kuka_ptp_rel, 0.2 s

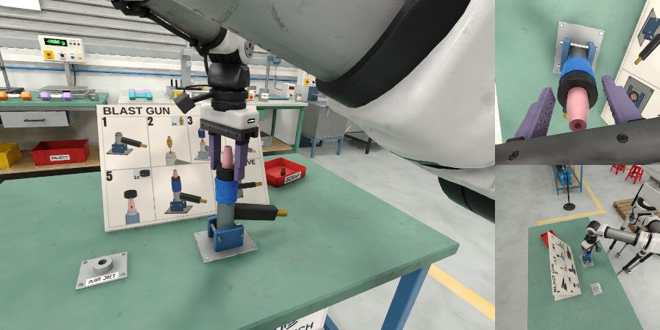R joints -71 112 89 125 71 77 -160, 628 46 182, 1 -1 -100, 95 32 0, 58. Torso joints 652. Base. Camera 218 242 373, 80 -47 -37, -49 -87 6

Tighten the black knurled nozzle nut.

PTP_REL {A1 0.06, A2 0.12, A3 -0.01, A4 0.10, A5 -0.01, A6 -0.04, A7 -0.40}
GRIP(18.1)
